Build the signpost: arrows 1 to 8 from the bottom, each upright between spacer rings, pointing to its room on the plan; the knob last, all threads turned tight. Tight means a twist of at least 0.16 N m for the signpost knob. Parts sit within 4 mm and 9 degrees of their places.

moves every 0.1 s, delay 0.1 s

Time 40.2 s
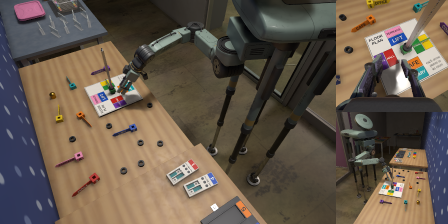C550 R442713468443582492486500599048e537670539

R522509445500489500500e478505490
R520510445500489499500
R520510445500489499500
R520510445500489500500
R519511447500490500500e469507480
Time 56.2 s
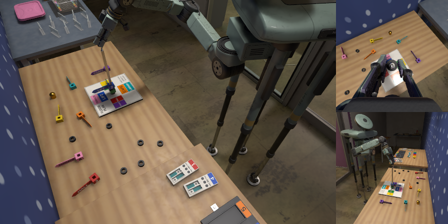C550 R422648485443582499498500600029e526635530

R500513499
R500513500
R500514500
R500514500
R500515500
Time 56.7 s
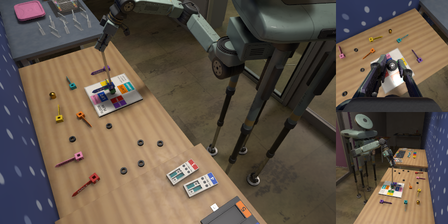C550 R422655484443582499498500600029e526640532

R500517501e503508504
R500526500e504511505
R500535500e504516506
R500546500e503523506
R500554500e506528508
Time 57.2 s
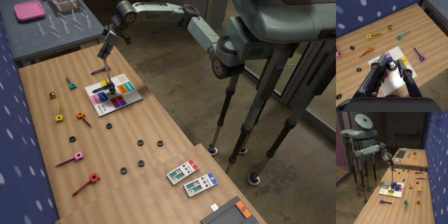C550 R422668484443582499498500600029e527644534

R500559500e504531506
R500557500e504532505
R500557500e504531504
R500552500
R500544500e503522501
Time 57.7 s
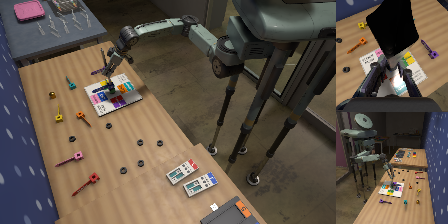C550 R422697484443582499498500600029e530659537

R500533500e503516501
R501519500
R501511500500500500516
hold
R500501500
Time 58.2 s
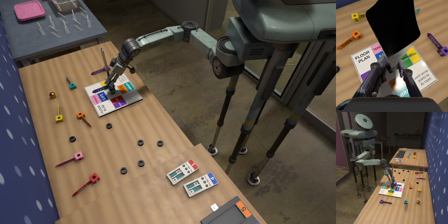C550 R422710484443582499498500600032e531667537

hold
hold
hold
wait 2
R504498500
R509495500
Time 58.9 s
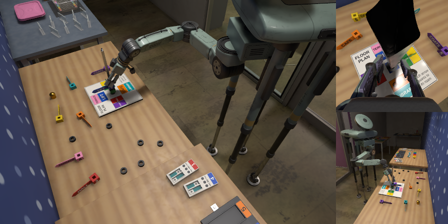C550 R422709484443582499498500600045e531668537

R517490501
R522487501500500500503
R522488499e514492506
R517491494500499500500
R512495485500498500500
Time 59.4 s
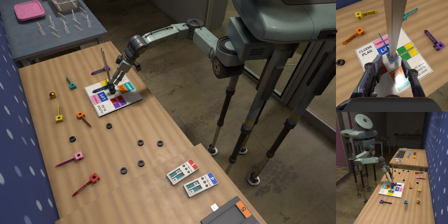C550 R431704484442582499498500600048e537666540

R509498475500496500500
R507501463500493499500e486498495
R506502453500491499500e477497490
R505504446500489500500e473500487
R504504444500488500500e470502484
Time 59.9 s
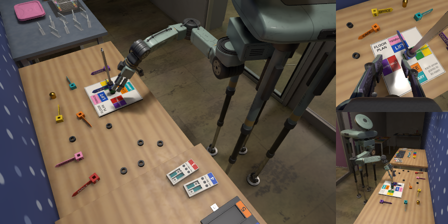C550 R435704467443582493487500599048e532664538

R502505443500488500500e468500482
R500506442499487500500e466502478
R495507444499485500500e468503478
R491508445500484500500e467503475
R489510445500486500500e465505470
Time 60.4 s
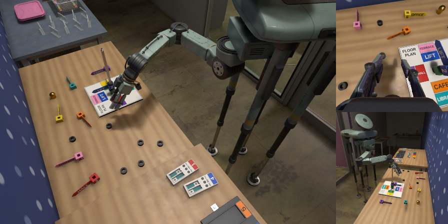C550 R433707435447582478462500592048e512665526

R487510444500487500500e465506467
R488509445499489500500e468506466
R490509445499490500500e470506464
R492510446500492501500e472504463
R493510444500492501500e473504460
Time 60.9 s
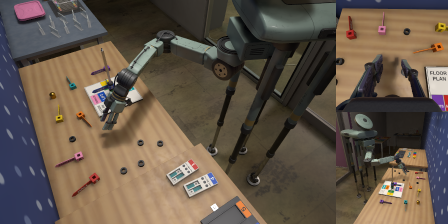C550 R428712410452582469446500584048e498667512

R494509444500493500500e475504458
R494508444499493500500e478505457
R495509443499493500500e480504455
R496510444500493501500e483505455
R497510446500494501500e486504456
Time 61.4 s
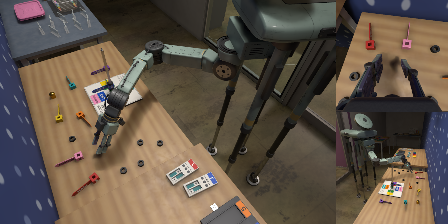C550 R425717381457582463436500576048e485669490

R497509447499494501500e488503455
R497508454499495500500
R497507465500496500500
R498505475
R499504484
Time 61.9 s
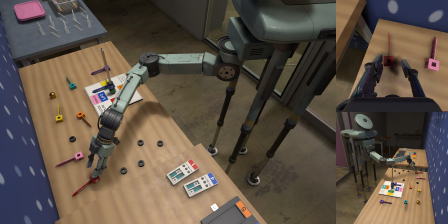C550 R423721358460582460429500570048e480671468

R499502492499499501500
R499502496
hold
hold
R500500500
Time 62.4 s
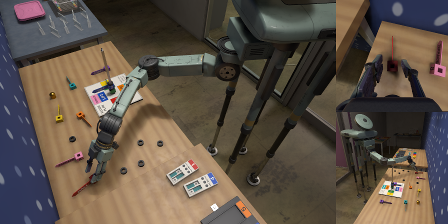C550 R423722354460582459428500569048e479672464

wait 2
R500505501
R500510502
R500516502
R500516500
R500512500e500503498
R500508500500500500475
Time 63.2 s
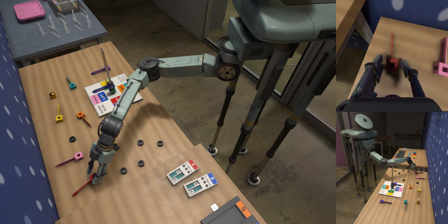C550 R423728355460582459428500569048e480675465

hold
R500502500
hold
hold
hold
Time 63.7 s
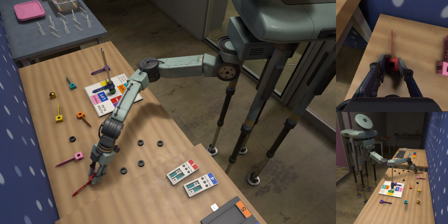C550 R423730355460582459428500569032e480676464

hold
hold
R500495500
R500489500
R500477502500499500500
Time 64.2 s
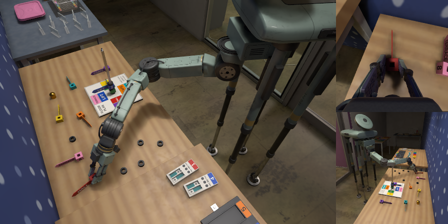C550 R423729355460582459428500569031e480675464

R501468505500498500500
R503459512500495500500e499479514
R504454520500492500500e501475524
R505451527500489500500
R506452531500487499500
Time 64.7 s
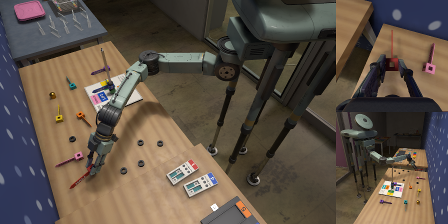C550 R424713359462582456424500565031e480667470

R508452533500485499500
R509455533500484500500
R509457532500484500500
R510462529500485499500
R509469522500487499500e506488515
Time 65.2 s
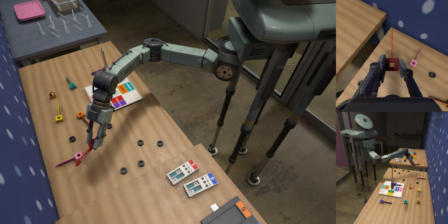C550 R428689375474582448410500544031e483661485

R507476517500490500500
R504483512501493500500
R503490507500496500500
R501496502500498500500
hold
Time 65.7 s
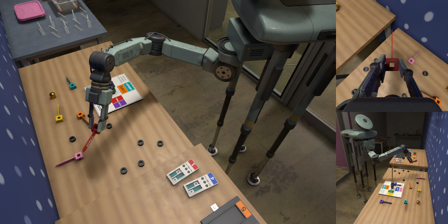C550 R432678383484582445404500529031e485657491

hold
hold
B501498500
B504493500
B508485499
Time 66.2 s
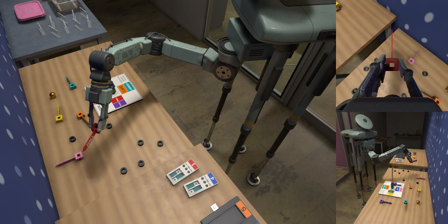C550 R431678384484582445404500528031e485657491

B512477498
B515470497
R500500501 B519464497
R500500501 B521461497
B522459497
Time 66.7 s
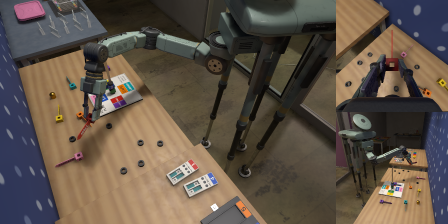C550 R422678398483582445404500529031e478657503

B522459497
B520461498
B519464498
B516469498
B513476498
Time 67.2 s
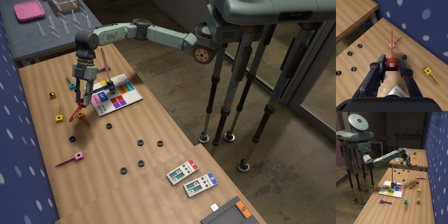C550 R409678419483582445405500530031e465657523

B509483498
B505491499
hold
hold
hold
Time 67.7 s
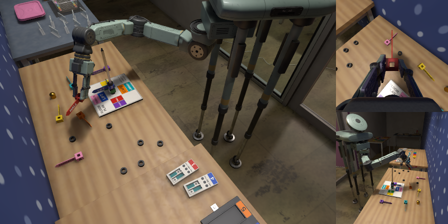C550 R405678425483582445405500530031e461657532

hold
hold
hold
R500496501500499500500
R500490504500498500500
R500482508500495500500
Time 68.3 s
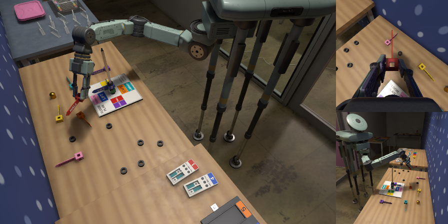C550 R405677426483582445404500530031e461657531

R501475514500492500500
R503469522500489500500
R505465530500486500500e505488508
R508465539500483500500e507488512
R510467546500481500500e506490511
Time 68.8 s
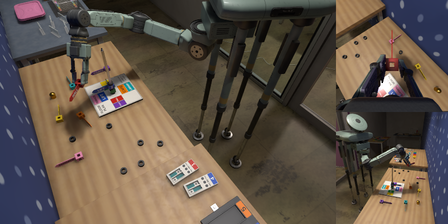C550 R406662436493582443401500512031e462653533

R512471551500479499500e507493512
R512476552500479499500e507493511
R514480555500479500500e509493514
R515484555501480500500e513484517
R515488553501481500500e519475521
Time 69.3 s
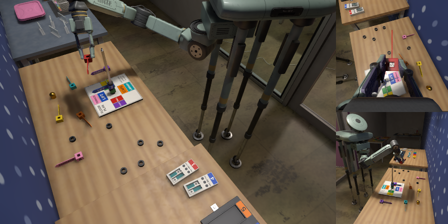C550 R413649462513582444403499476031e466649540

R514492548501482500500e520471519
R512496540500485499500e514482513
R509498531500489499500e510488509
R507501521501492500500e508493507
R505502513501495500500e506493505
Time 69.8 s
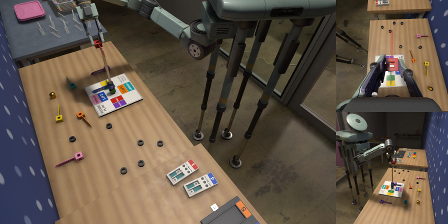C550 R419646483528582449412500452031e474639548

R503502507
R501502503500499500500
hold
hold
R500500500
hold
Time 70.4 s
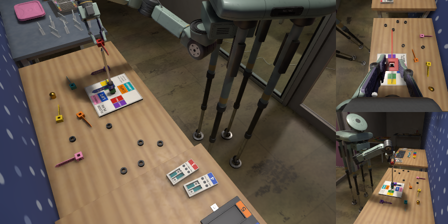C550 R421647486529582451414500449031e476638550

hold
R501504500
R501509500
R501513500
R500513500
R500513499
R500513500e502506504
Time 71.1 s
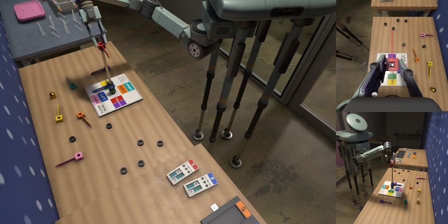C550 R421652486529582451414500449031e476641551

R500514500e502506504
R500516501e501507504
R500523500e502513506
R500532500e501518507
R500543500e503524509
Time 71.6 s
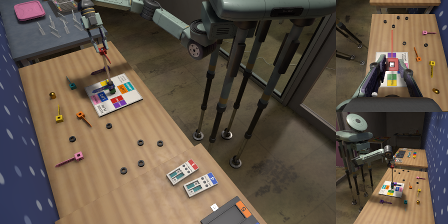C550 R421662485529582451414500449031e477648554

R500552500e503528509
R500557501e504531509
R500557500e505530508
R500555500
R500551500
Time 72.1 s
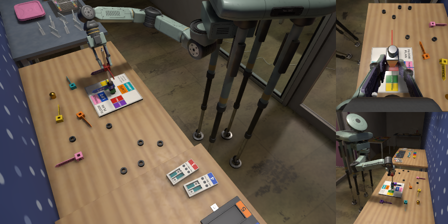C550 R421686485529582451414500449031e479660558

R500542500e504521503
R500530500500500500500
R500519501
R500510501500500500517
hold
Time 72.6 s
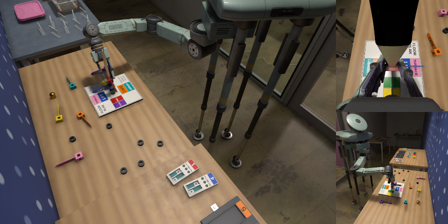C550 R421705485529582451414500449031e481670559

R500501500
hold
hold
hold
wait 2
R498497504
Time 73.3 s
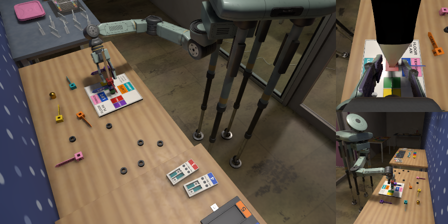C550 R421706485529582451414500449048e481671559

R495494508
R490490515
R488487519500500500497
R490488520500501500500e500490501
R496492517500502500500e503492504
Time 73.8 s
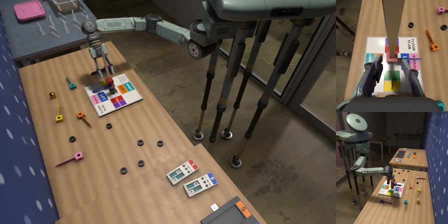C550 R417702492529582450414500449047e480669559

R507499514500505500500e513498513
R517505513500508500500
R528511511500511500500
R536512508500513500500
R542513498500515500500e546514528
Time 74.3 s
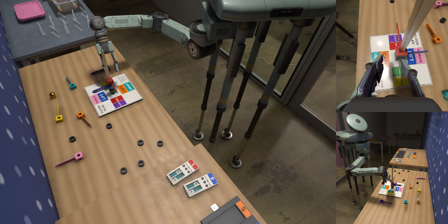C550 R425704499523582447408500461045e489670567

R544513487500516500500e545511524
R541511472500515499500e534510516
R535508460500513499500e519508508
R528505450500511499500e504503502
R522504447500510500500e492498497
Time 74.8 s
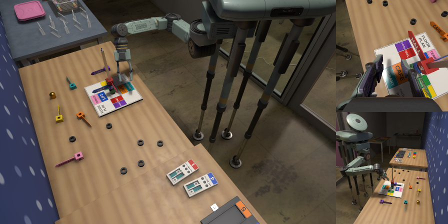C550 R444709486508582444401500485045e508675576

R518503443499510500500e482496492
R516504443499509500500e476495489
R513503444500509500500e468493483
R513504442500509500500e463491479
R512506443500510500500e460490474
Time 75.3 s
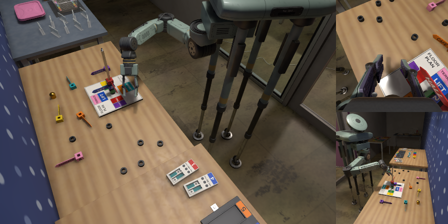C550 R453711455498582443400500504045e495672570

R513507442499511500500e458490469
R513508444499511500500
R513509444499512500500
R513511445500513500500
R514512446500513501500
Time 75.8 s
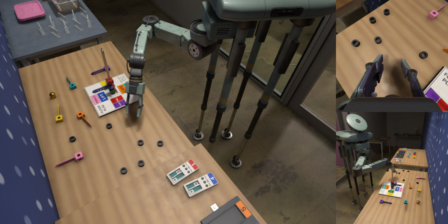C550 R459715429488582444402501522045e477669556

R515514448500514501500
R515514452500514501500e469512437
R513514460500512500500e477511445
R510512470500510500500e485510456
R507510480500507500500e491509470
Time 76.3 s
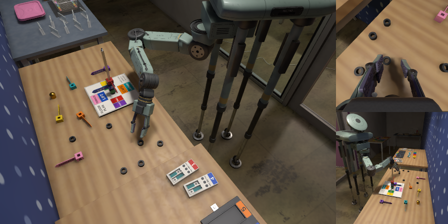C550 R466722405476582448410500543045e460674527

R505507488500504501500
R502505494500502501500
R501503497
R500501499500501500500
hold
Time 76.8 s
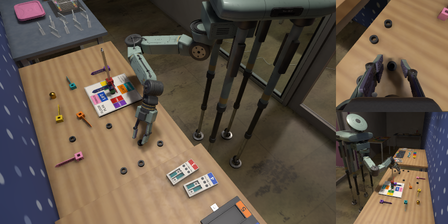C550 R468724401472582450412500548045e457677517

R499500499
hold
hold
hold
R501504501
R501508501
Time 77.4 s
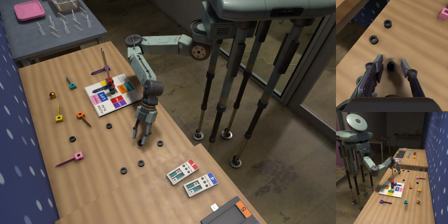C550 R468725400472582450413500549045e457677517

R500513501
R500515501500500500476
R500511500
R500505500
hold
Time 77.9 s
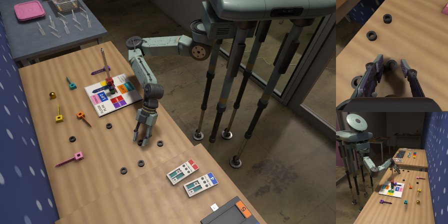C550 R468730401472582450413500549042e458680518

hold
hold
hold
hold
R500495500500500500490
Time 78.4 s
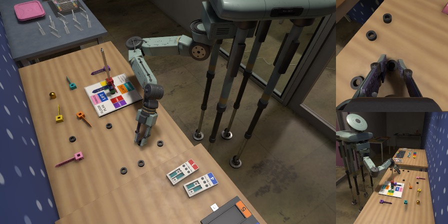C550 R468730401472582450413500549029e458681518

R500489501
R498484504500501500500e499489502
R496483508500503500500e499486507
R491479515500507500500e501487511
R488476522500510500500e503488517
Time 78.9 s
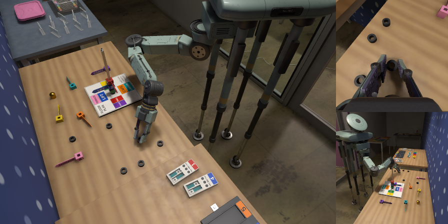C550 R467725402471582450413500550029e457677519

R483469530500512500500e506484522
R480465534500514500500e507481527
R479461537500515500500e509479527
R479459538501515500500e510476526
R480457537501513500500e511478526
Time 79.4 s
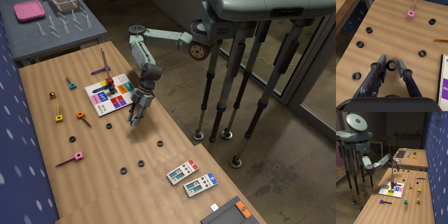C550 R458706420460582458428500569029e462666534

R482457535500512500500
R482457535500512500500
R482453535500512500500e514475521
R482454534501511500500e514474520
R482454534501511500500e514476518
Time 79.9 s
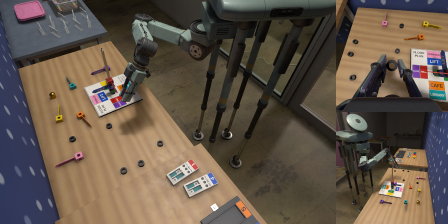C550 R450686436453582467443500582029e467658543

R482456534500510500500e515481517
R481455535500511500500e516480518
R479457537500512500500e516481516
R478461538500513500500e516482514
R476466541500514500500
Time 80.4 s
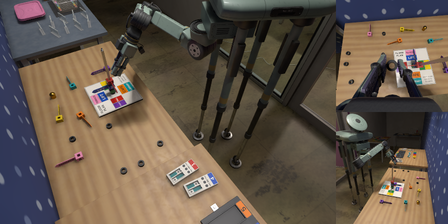C550 R441663454448582476459500591029e476647552

R473468543501515501500e522476516
R473475542501516501500e526471516
R474482540501516501500e522477513
R478490533500514500500e513490508
R482495526500512500500e507496505
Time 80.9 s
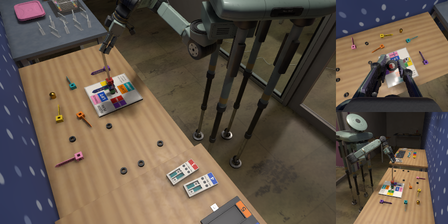C550 R428649475443582491484500599029e486637560

R487499517500508500500e504497502
R491500512500505501500
R495501506500503501500
R497501503
hold
